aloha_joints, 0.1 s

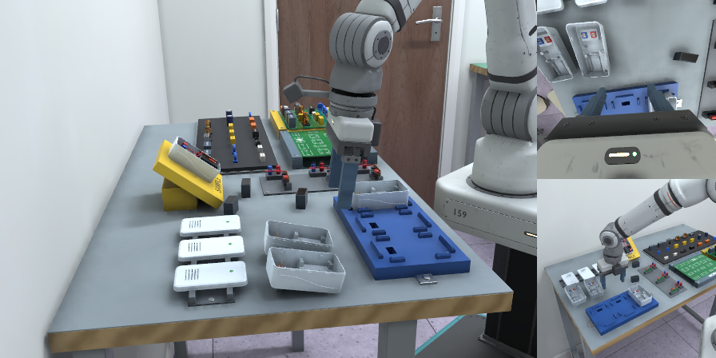R joints 3 17 111 -7 47 40, 544 -48 899, 8 -9 -99, -64 -77 2, 74. Torso joints 377. Camera 1133 454 1200, -62 -70 -34, -74 67 -3
[0.061, 0.295, 1.940, -0.114, 0.823, 0.702, 0.67, 0.377]

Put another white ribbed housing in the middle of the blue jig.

[0.027, 0.396, 1.794, -0.171, 0.818, 0.798, 0.67, 0.377]
